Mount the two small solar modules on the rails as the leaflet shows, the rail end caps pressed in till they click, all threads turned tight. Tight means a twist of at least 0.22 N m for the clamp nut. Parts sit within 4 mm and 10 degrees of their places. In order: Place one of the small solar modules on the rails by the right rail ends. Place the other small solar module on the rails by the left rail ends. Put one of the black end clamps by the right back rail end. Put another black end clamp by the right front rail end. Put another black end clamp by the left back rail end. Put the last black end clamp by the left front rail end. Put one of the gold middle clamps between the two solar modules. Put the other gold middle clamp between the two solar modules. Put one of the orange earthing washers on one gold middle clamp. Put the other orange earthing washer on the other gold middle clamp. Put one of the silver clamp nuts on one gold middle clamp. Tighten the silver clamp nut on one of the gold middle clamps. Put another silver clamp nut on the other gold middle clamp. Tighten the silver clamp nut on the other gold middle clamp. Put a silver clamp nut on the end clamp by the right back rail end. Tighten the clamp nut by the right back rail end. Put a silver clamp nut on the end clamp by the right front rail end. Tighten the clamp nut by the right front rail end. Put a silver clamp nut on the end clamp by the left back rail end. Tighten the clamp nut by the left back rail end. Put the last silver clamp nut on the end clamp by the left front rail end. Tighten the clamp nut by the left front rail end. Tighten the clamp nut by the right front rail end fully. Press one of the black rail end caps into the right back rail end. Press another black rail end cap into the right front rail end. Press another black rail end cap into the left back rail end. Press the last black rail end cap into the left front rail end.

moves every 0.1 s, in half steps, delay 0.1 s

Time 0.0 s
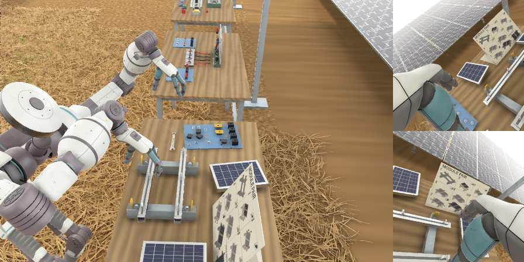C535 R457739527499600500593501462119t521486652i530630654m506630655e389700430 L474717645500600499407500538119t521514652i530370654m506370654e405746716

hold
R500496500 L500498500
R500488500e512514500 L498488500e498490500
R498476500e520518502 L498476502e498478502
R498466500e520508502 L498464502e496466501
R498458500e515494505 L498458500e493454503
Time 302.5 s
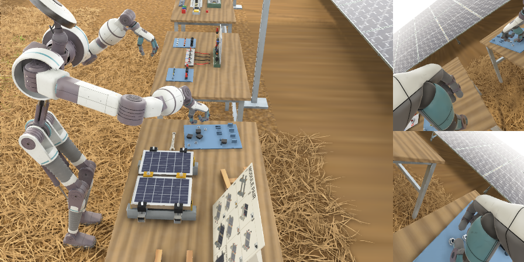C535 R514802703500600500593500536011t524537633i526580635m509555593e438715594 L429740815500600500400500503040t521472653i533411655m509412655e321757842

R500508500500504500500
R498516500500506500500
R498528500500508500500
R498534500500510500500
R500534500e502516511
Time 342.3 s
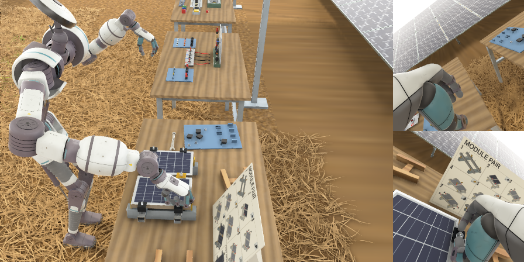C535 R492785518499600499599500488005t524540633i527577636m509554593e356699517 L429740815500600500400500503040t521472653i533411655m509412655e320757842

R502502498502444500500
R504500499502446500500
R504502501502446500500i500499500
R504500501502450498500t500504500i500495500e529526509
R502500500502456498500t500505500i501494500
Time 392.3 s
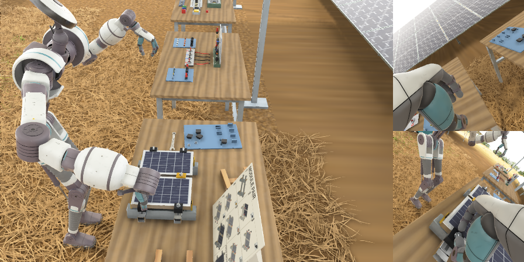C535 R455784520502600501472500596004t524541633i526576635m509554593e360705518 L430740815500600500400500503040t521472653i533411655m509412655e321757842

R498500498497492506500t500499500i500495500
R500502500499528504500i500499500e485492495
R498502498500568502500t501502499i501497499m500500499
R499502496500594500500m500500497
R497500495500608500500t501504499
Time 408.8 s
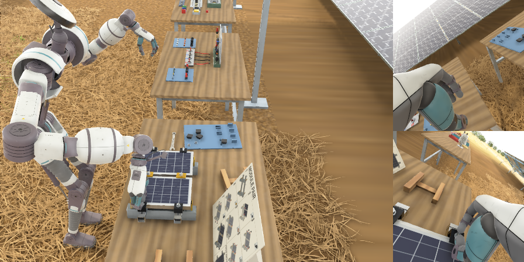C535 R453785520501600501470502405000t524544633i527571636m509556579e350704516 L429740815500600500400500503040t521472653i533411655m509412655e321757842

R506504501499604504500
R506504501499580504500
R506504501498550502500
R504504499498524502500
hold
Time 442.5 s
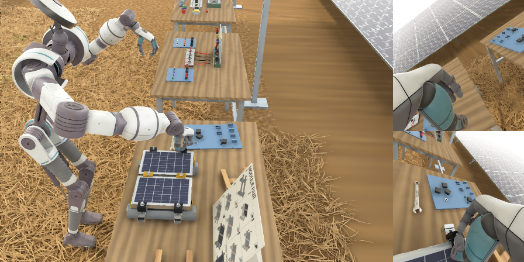C535 R495785614499600500570500572001t525543634i527572635m509556578e392687533 L429740815500600500400500503040t521472653i533411655m509412655e321757842

R500502500500548500500e489504492
R500502498500550502500e486532487
R500500498500554500500e486548487
R500500498500554500500e491556492
R500500498500558500500e498550498
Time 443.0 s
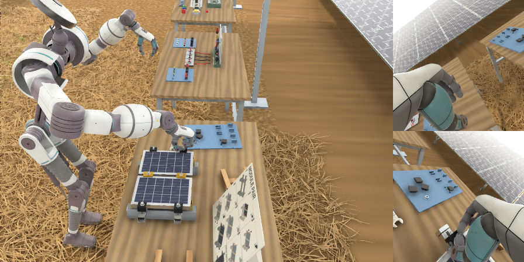C535 R494785614500600500592500539001t525543634i527572636m509556578e390691531 L429740815500600500400500503040t521472653i533411655m509412655e321758842

R500500498500570500500
R498500498498580500500
R498500500500590500500e550514536
R498500500500600500500
R498500500500606502500e580512563
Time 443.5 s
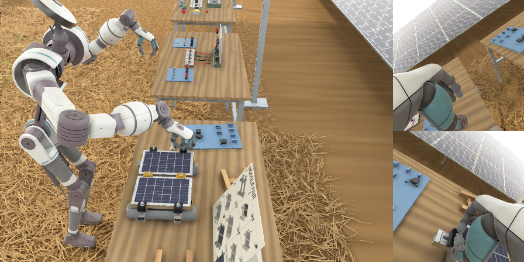C535 R494785614500600501597500474001t525543634i527572636m509556578e395700535 L429740815500600500400500502040t521472653i533411655m509412655e321758842

R498502502500608502500e588506575
R498500502500608502500e585502580
R498500502499608504500
R497502504499608504500e571516580
R497502504499606504500e567482579
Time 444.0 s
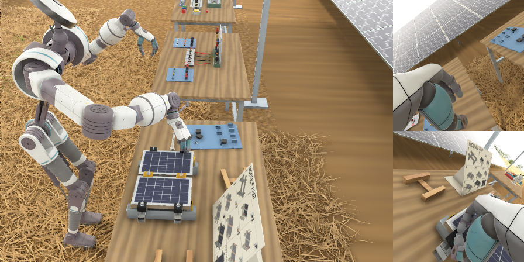C535 R494785614501600501534501406001t525543634i527572636m509556578e414703551 L430740815500600500400500503040t521472653i533411655m509412655e321757842

R499502504499588504500e555458567
R499500504499562504500e536460547
R499500504502534502500
hold
hold
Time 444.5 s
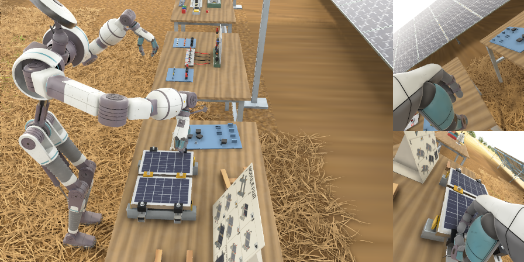C535 R493785614501600500468500405001t525543634i527572636m509556578e425698565 L430740815500600500400500503040t521472653i533411655m509412655e321758842

hold
R500496502500490500500t500509496i501491495e502470502
R500490502500474500500t500504498i500496498e496450497
R500490500500442500500t500499500i501500500e484450479
R500492500502410500500i501500500e465460455
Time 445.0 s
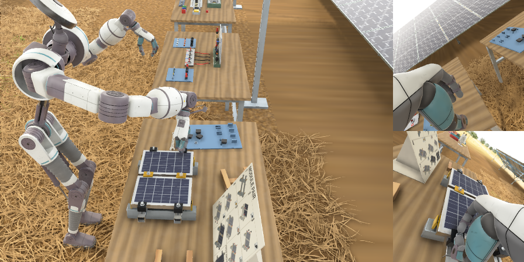C535 R493785614500600500475500403001t525543634i527572636m509556578e425693565 L430740815500600500400500503040t521472653i533411655m509412655e321758842

R500492498502392500500t500499499i500501500e447476434
R500494498500388498500t500499499i500501499e435484423
R501500496500388498500t499497500i499504500m500499504
R500504498502388500500t499498500i499504500m500498509e419490418
R502500498502388498500m500498509
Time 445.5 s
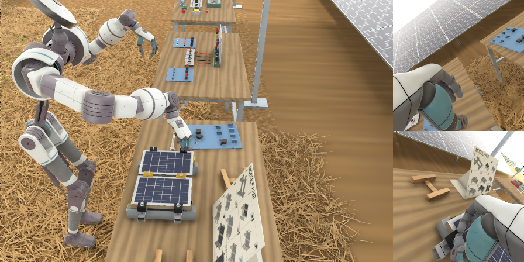C535 R494784614499600499560500420004t525541634i527574636m509556579e412687550 L429740815500600500400500503040t521472653i533411655m509412655e321758842

R502500498502390498500m500500509e417494430
R500498498502400498500
R500498500502410498500m500500504e444492459
R500502500504420499500
R502500500504434501500
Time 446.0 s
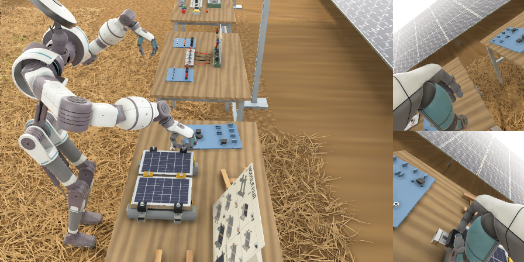C535 R494784614499600499600501506006t524539634i526577636m509554592e393685534 L429740815500600500400500503040t521472653i533411655m509412655e321758842

R504498501502444500500e487480494
R502498502502448500500
R502498502502450498500
R502500500502452500500
R502500498502454500500e497534493
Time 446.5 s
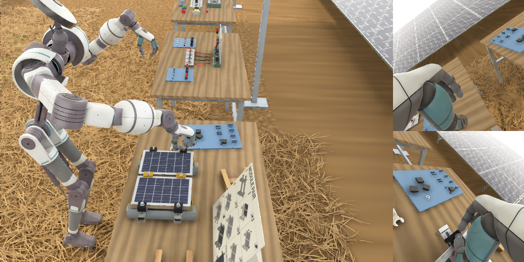C535 R494784614500600499585501553006t524539634i526577636m509554592e392681534 L429740815500600500400500503040t521472653i533411655m509412655e321758842

R502500500502454500500e494558489
R500504500502454500500e496568491
R502498500500452500500e502566498
R500500500500444500500
R498502502500434502500
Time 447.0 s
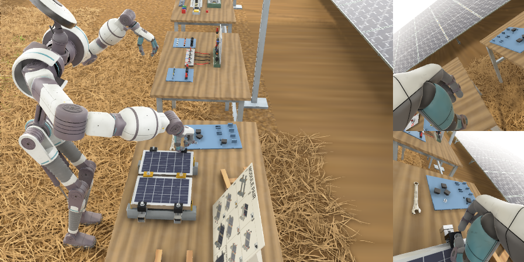C535 R495783614500600499555500583006t524539634i526577636m509554592e393697533 L429740815500600500400500503040t521472653i533411655m509412655e321758842

R502500502500426500500
R502500502500414500500
R500502502500402502500e576526563
R499500504498394502500
R501500504498390502500e588508585
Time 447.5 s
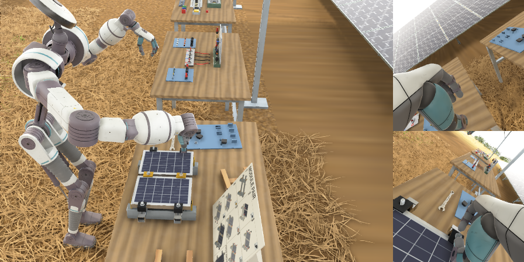C535 R494784615501600501483499598006t524539634i526577636m509554592e407705545 L429740815500600500400500503040t521472653i533411655m509412655e321757842

R499504504496388501500
R499504504496392501500t500502500i500498500e577486589
R498502502496416501500t500505500i501495500
R500500500494446501500t500500499i501494500
R498504498494486501500i501494500e513492517
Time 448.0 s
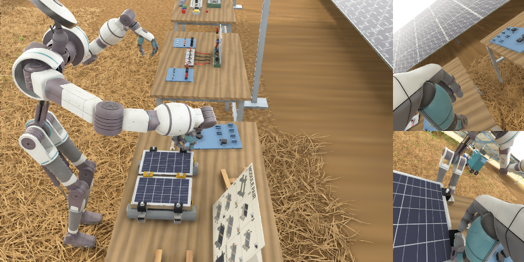C535 R494784616501600502414499550002t524542634i527574636m509554592e423704562 L430740815500600500400500503040t521472653i533411655m509412655e321757842

R500502498496520501500i500494500
R501500494498560500500t500504499i500497498
R503502494498590500500t501509497i501493495m500500497e447502434
R503500492500606500500t502513495i502490493m500499496
R503500494500610500500m500500496e422492417
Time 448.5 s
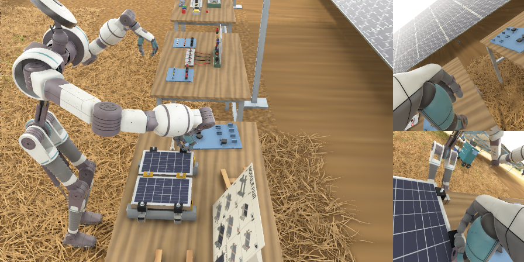C535 R495784616500600499442501581000t523542632i527571635m509554591e414704552 L429740815500600500400500503040t521472653i533411655m509412655e321758842

R501500494502610498500t502512495i502488493m500500496
R499500494502606498500m500500496e416478426
R499500496502596498500t503512495m500500496
R499500496502584498500m500500496
R498502498502576498500e453466465
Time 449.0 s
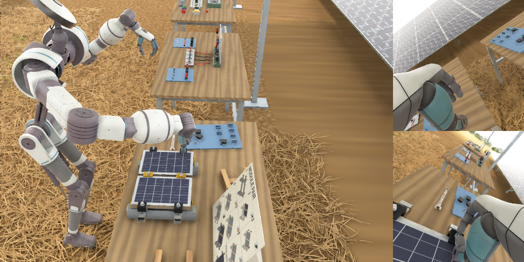C535 R495784615499600499529501596000t523543632i527570635m509554584e396699536 L429740815500600500400500503040t521472653i533411655m509412655e321758842

R496502497500566498500m500500496
R496502499500558498500
R496502499500554498500
R496502499500552498500i502488494m500502499
R496502501500552498500e485498491
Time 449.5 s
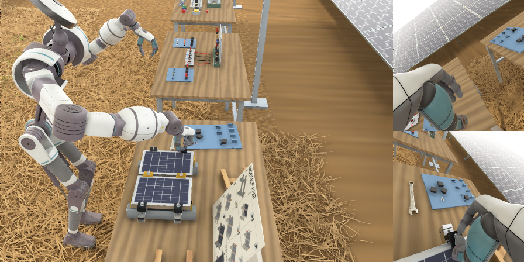C535 R495784614499600500575501566000t523543632i527570635m509554580e391690532 L430740815500600500400500503040t521472653i533411655m509412655e321758842

R496502501500554498500e487520492
R496502501500556498500
R498502502500558498500
R498502502498564500500
R498502502498574500500
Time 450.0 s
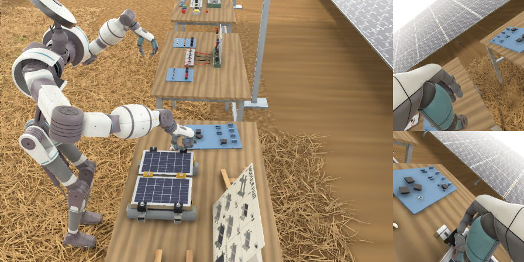C535 R494784614499600501597501522000t523543633i527570636m509556579e390695531 L429740815500600500400500503040t521472653i533411655m509412655e321758842

R498502502500582498500e538510525
R497502504500592498500
R497502504498602500500e574508554
R499502506498608500500
R499502506498610500500e586514576
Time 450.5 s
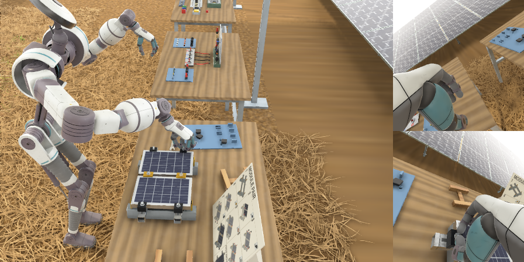C535 R494784613499600502588501453000t523543633i527570636m509556579e400697538 L429740815500600500400500503040t521472653i533411655m509412655e321758842

R499502506498610500500
R501502506498610502500e577522581
R501502506498608502500e571510582
R501502506498604502500e567474581
R503502507498582502500e551458566
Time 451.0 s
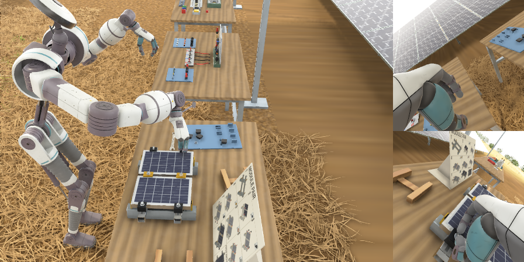C535 R493784614500600502510502401000t523543633i527570636m509556579e418702556 L429740815500600500400500503040t521472653i533411655m509412655e321758842

R503502505498554502500e534466547
R504502503498526500500
hold
hold
hold
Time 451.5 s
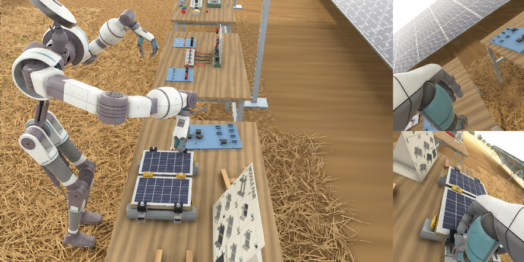C535 R493784614500600501467501406000t524543633i527570636m509556579e425696565 L429740815500600500400500503040t521472653i533411655m509412655e321758842

R504498503498490500500t502509496i501491495e503476505
R504496503498476500500t501503499i501497499e500458502
R504496501500442500500t500499500i500501500e485454483
R506498499500410498500
R503500496500392498500t500498500i500500499
